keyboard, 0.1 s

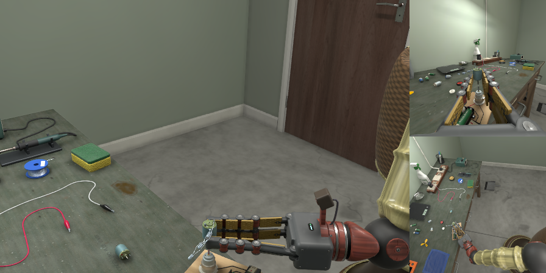R 26 442 545, -100 0 6, 6 0 100, 22. Camera 1306, 0 43 90, 100 -1 0

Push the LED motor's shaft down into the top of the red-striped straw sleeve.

> f1 x9
